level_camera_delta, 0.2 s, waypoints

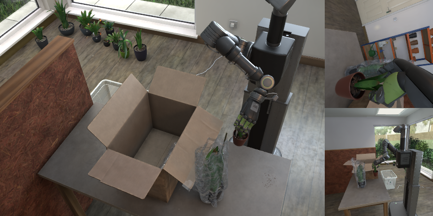R 277 1105 906, -50 87 -1, -19 -12 -98, 42, tips 16 23 113, 25 86 113, 7 77 114, -11 77 111, -28 78 98. Camera 1416, -5 73 68, 100 7 0

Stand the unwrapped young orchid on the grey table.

R550590480500471500486t500505499i500501500m500496499r500500500
